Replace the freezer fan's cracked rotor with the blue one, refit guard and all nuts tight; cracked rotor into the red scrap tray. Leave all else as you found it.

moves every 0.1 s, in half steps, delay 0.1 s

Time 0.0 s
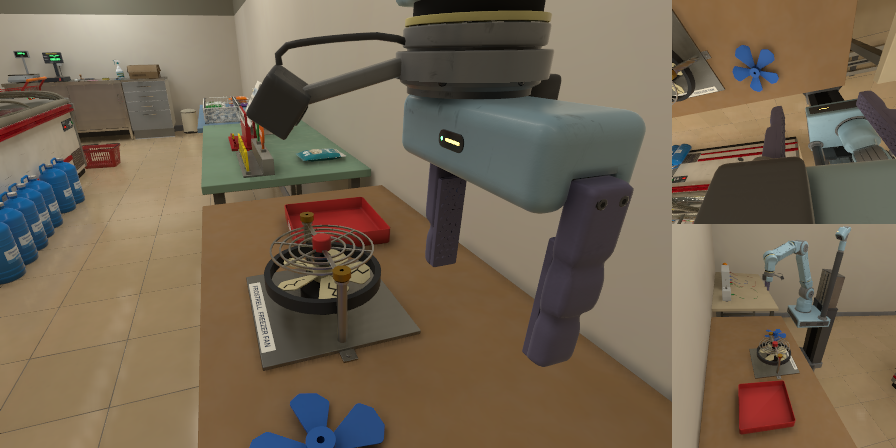C523 R519529304500600500528499404072e468461242

hold
B500502500
B500506500
B500512500
B500519500
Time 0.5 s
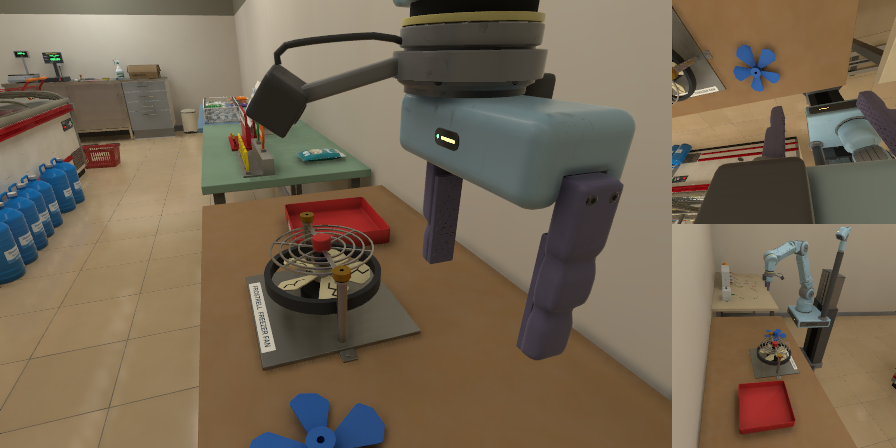C523 R518529306500600500528500404072e467461244

B500525500
B500531501
B500537501
B500542501
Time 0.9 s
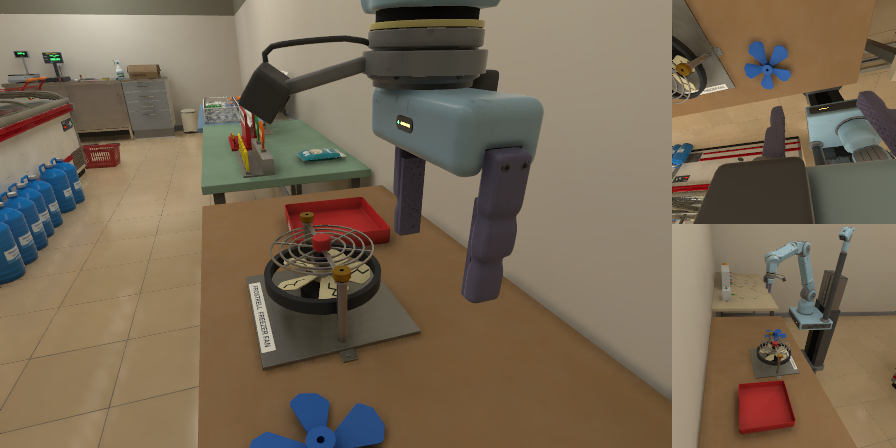C523 R514529319500600500529500404072e463461257

B500546500
B500551500
B500555501
B500559501
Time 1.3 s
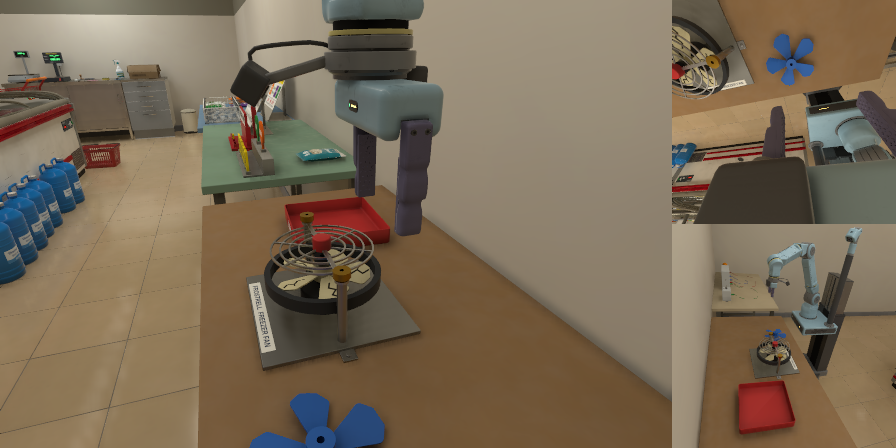C523 R507529340500600500529500404072e457461278

B500562501
B500565501
B500568501
B500568501
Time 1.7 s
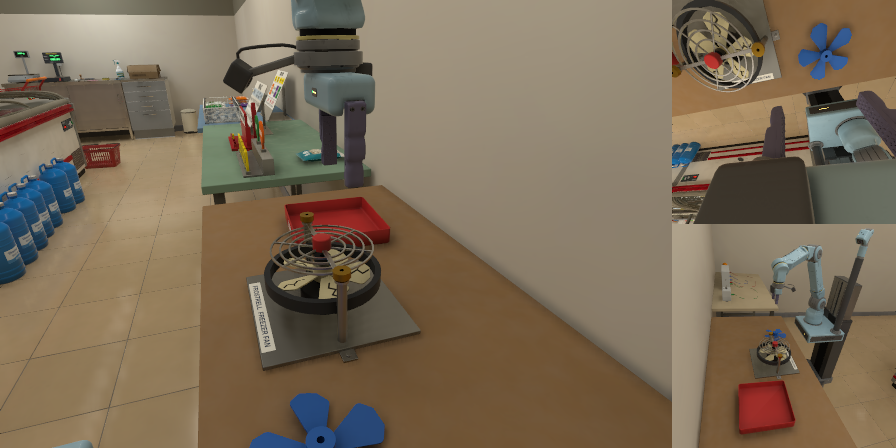C523 R498529367500600500529500404072e448461305

B500569501
B500571501
B500570501
B501570501
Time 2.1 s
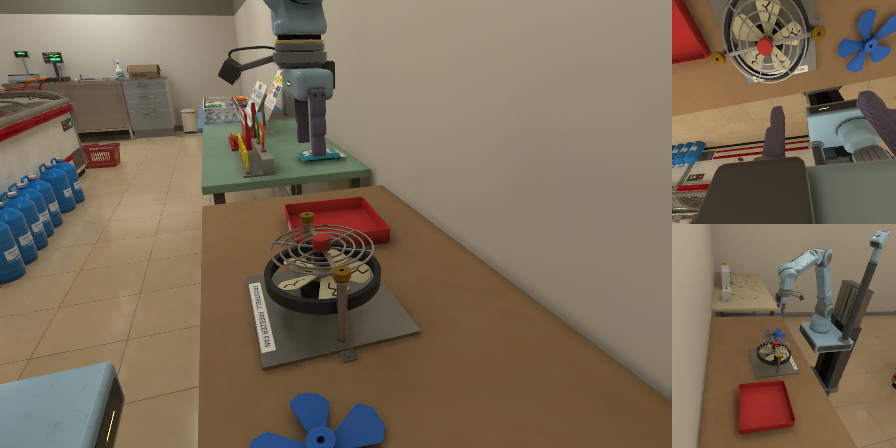C523 R489529397500600500529499404072e439461335

B501570501
B500567501
B500565500
B501563500
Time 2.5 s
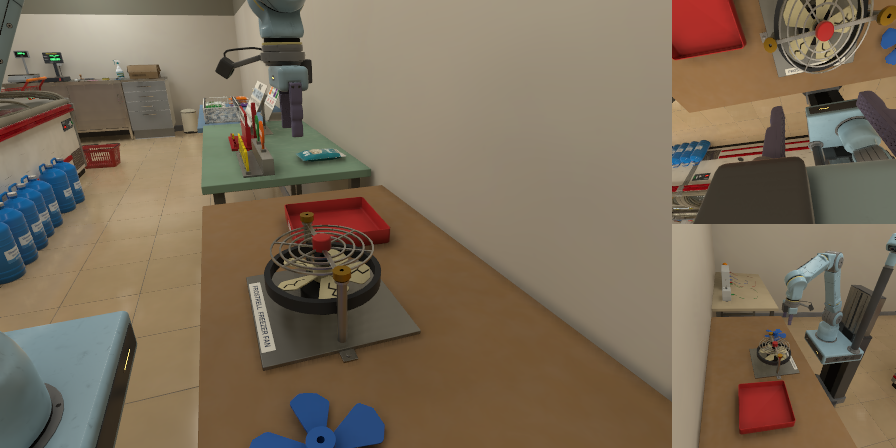C523 R481529422500600500530500404072e432461357

B501559501
B500556501
B500552501
B501547501
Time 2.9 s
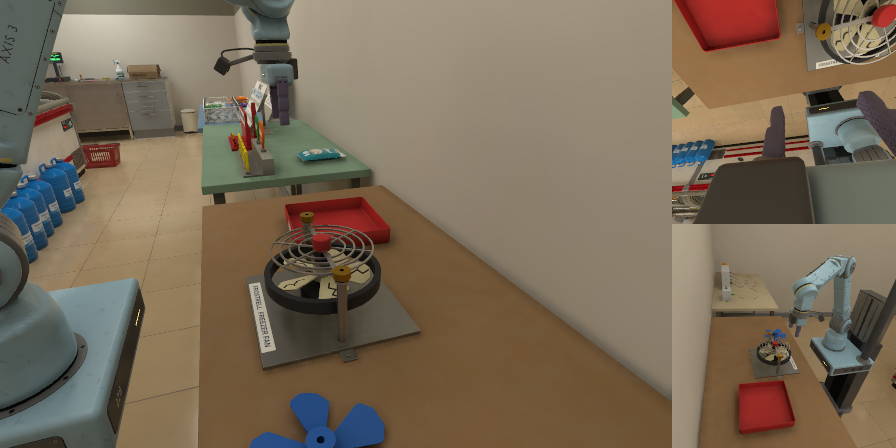C523 R472529450500600499530499405072e423461387

B501543500
B500537500
B500532500
B500526501
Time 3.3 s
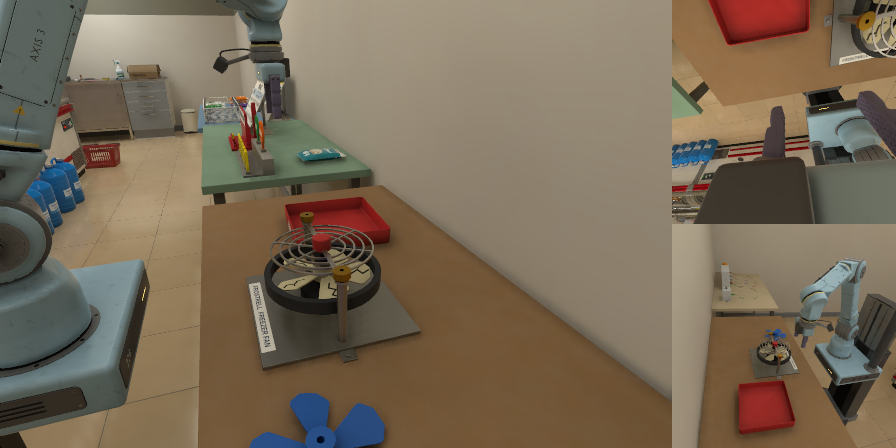C523 R467529466500600499530499405072e418461403

B500521501
B501515500
B500508500
hold
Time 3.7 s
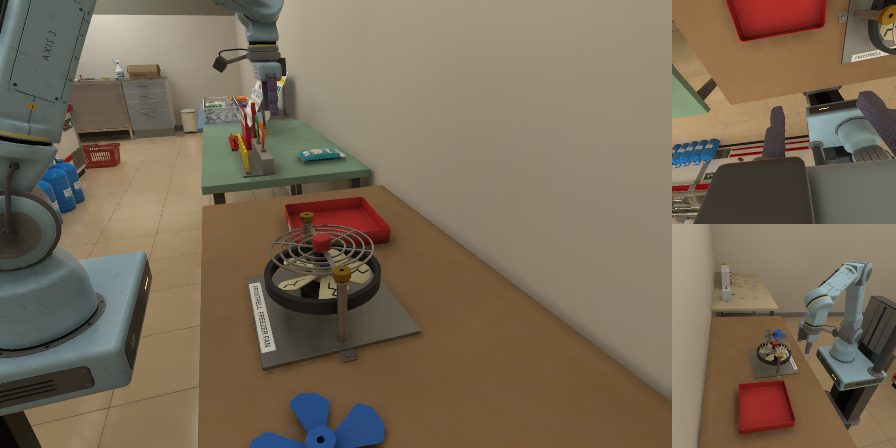C523 R466529472500600499530499405072e416461409

hold
hold
hold
hold
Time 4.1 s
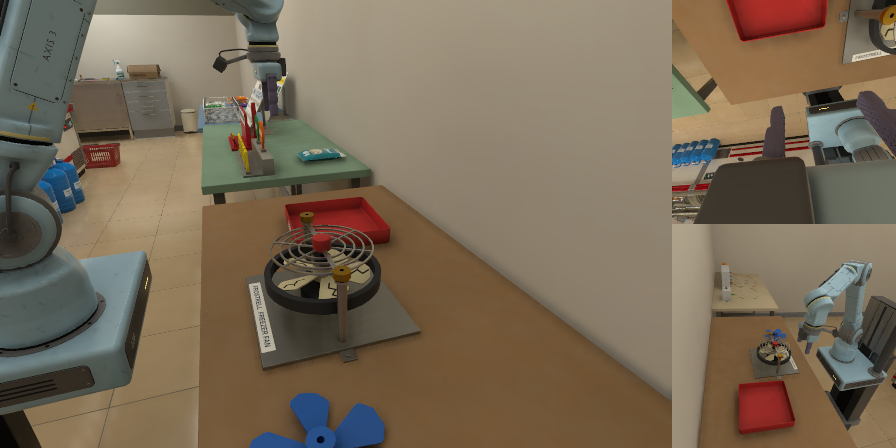C523 R465529472500600500530499405072e415461410

hold
R506508486500512500500
R515516469500526500500
R530528444501544501500
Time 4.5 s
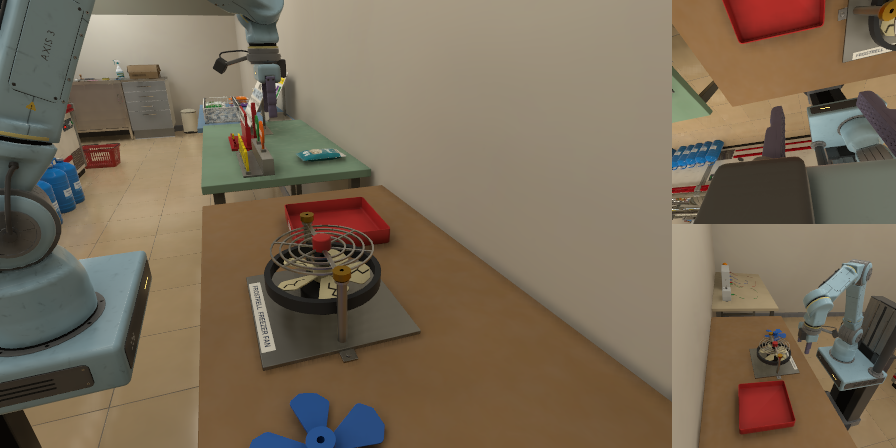C523 R466530470500600500524500403072e415461409

R541538426500562500500
R547544412500572500500
R548546408500576500500
R550548404500578500500
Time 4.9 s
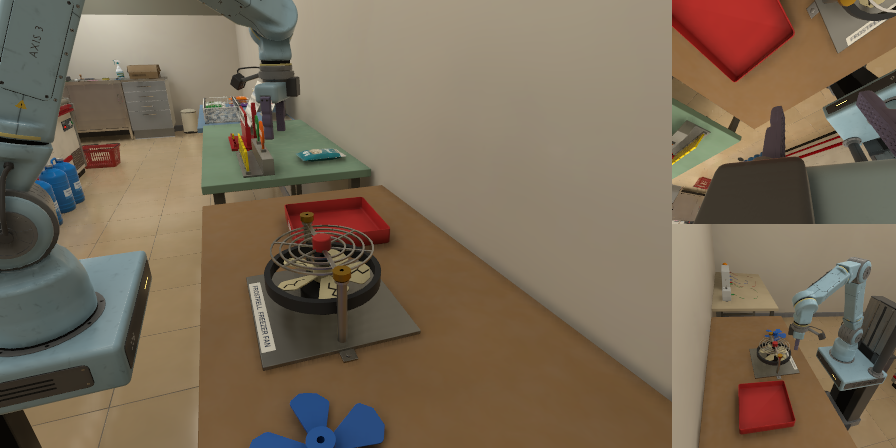C523 R475539454500600500477500403072e416460405

R549550405500576500500
R542556419500568500500
R536560431499558501500
R523552457499534501500
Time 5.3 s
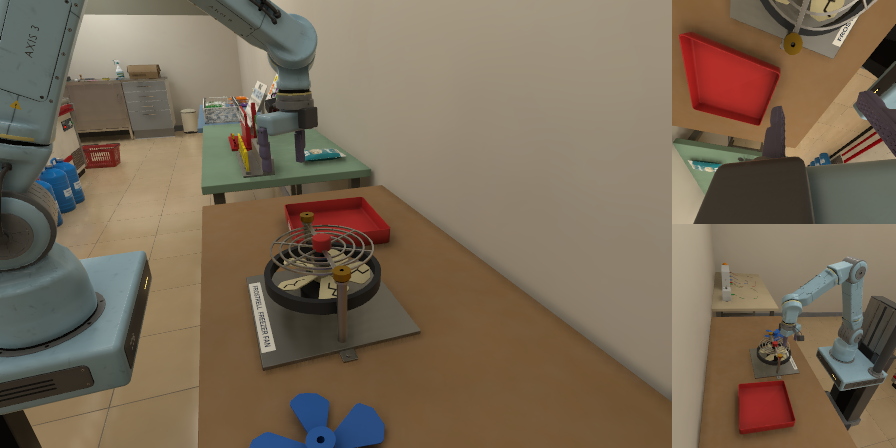C523 R484551435500600500429500429072e419460402

R511540482
R502524496
R500510500
hold
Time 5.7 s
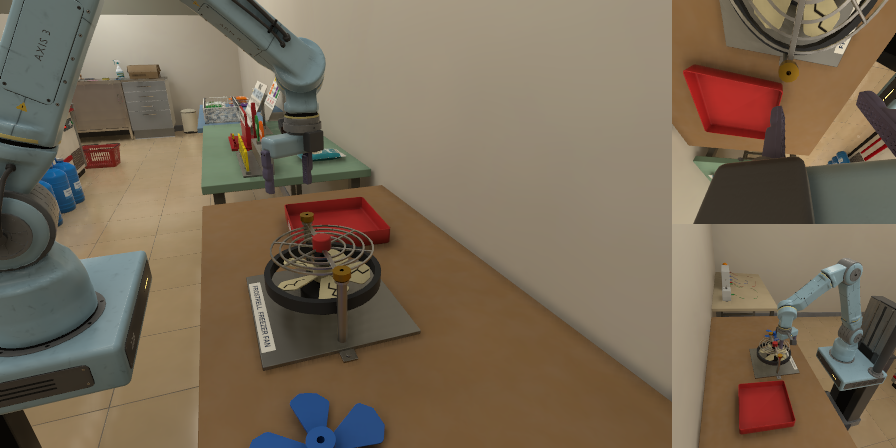C523 R487558430500600500423500436072e424462403

hold
hold
R507508499500500500463
R514522495
R520538492
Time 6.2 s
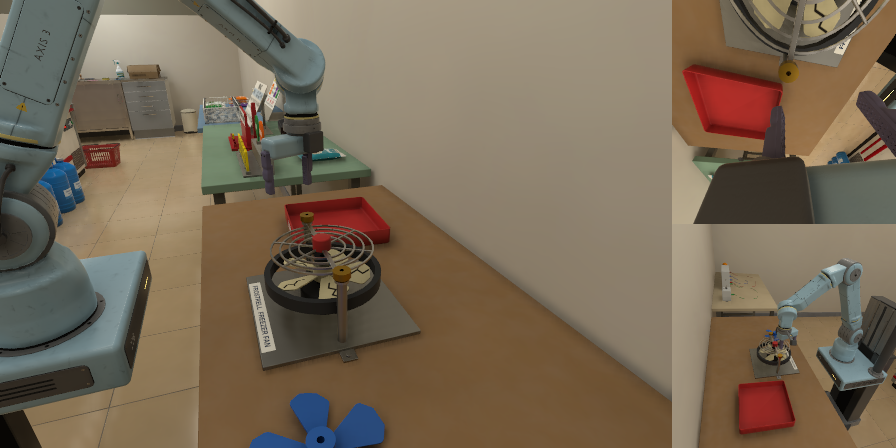C523 R487559430500600500423500436070e425463403

R517548492
R510544496
R503534500
R499530499
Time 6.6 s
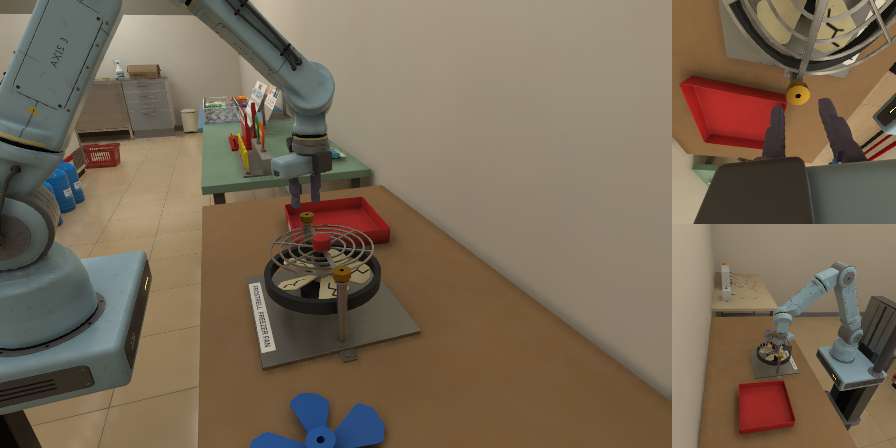C523 R491568429500600500423500436035e431466406

R499530499
R499522499
R497514497500500500481
R497506497
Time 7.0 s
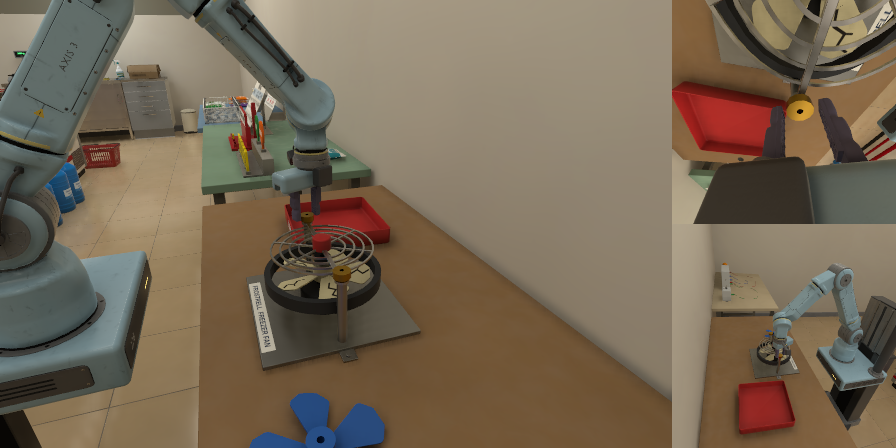C523 R490574429500600500423500436035e434469407

R497502497
R499500499
hold
hold
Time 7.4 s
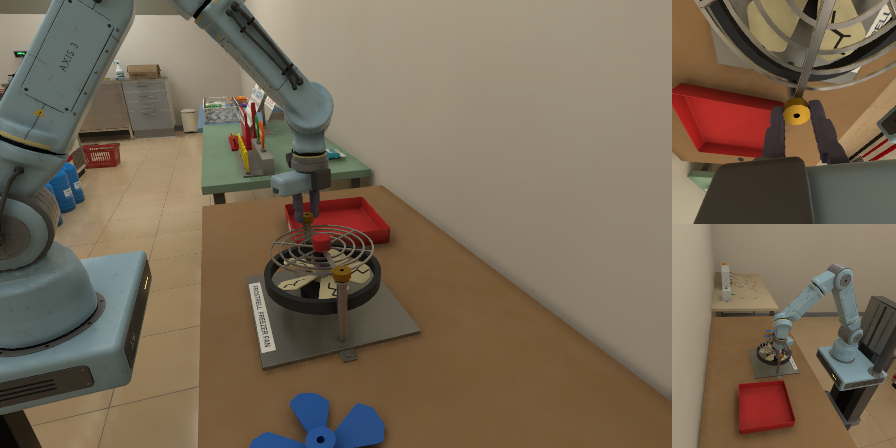C523 R490575428499600500423499436025e433468407

R496500504500456497500
R491500505500412497500
R488500505501392499500
R487500504500386500500
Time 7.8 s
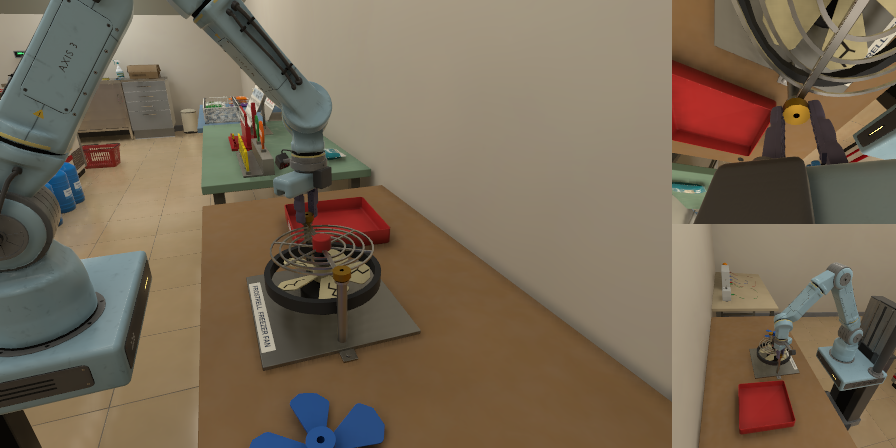C523 R489575429500600500447500415025e434468405

R487500501500384500500
R487500498501382499500
R487500495501382499500
R488500492500384500500
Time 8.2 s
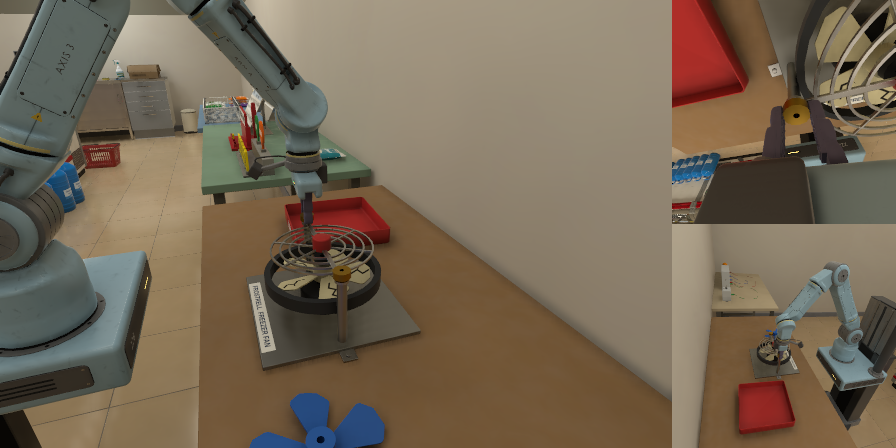C523 R486575429500600500532500405025e436467398

R490500490500386500500
R492500488500386500500
R496500487500388500500
R499500487500386500500e516506458
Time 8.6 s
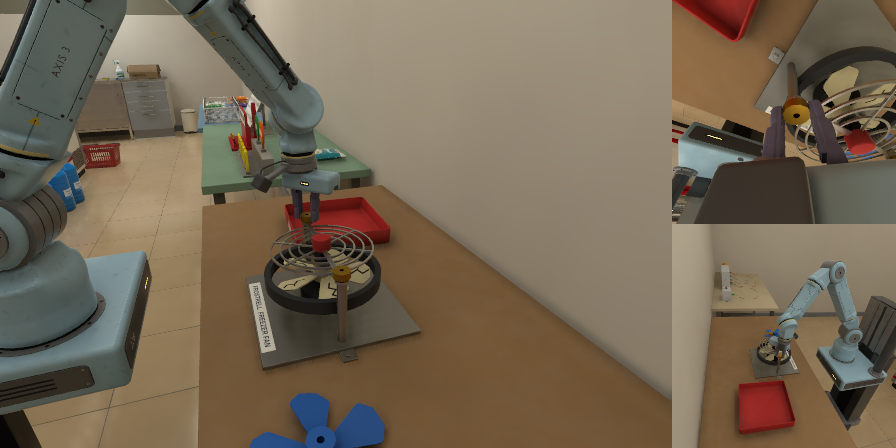C523 R484575427500600500593500463025e438467391

R502500487501388499500e517508457
R502500487501388499500e517508460
R506500489501390499500e517510462
R507500490501392499500e518514464
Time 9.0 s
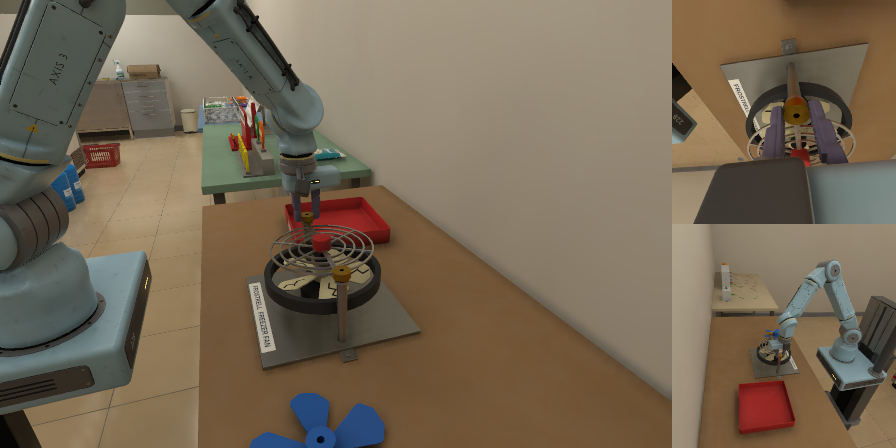C523 R484575425500600500583500555025e442470380

R509500492501396499500e518516464
R509500495501404499500e518514469
R507500496501428499510e514512476
R503500497501466499500e506506489
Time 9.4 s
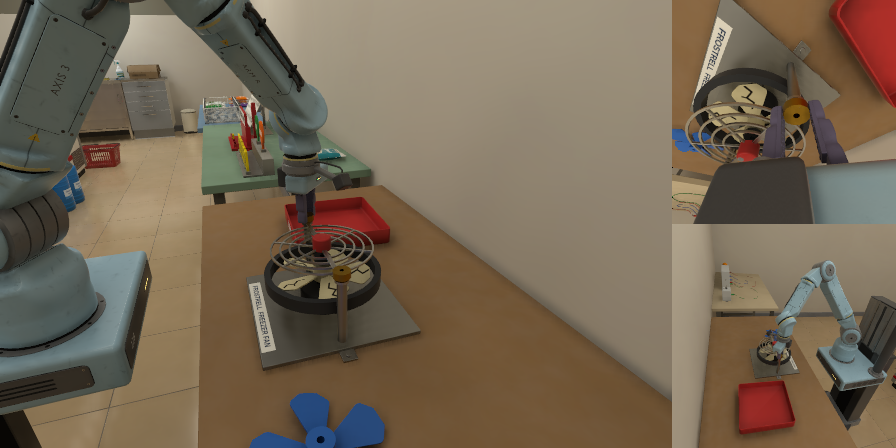C523 R486575423500600500523500597025e446473374

hold
R501500501500500500500
hold
R500500500
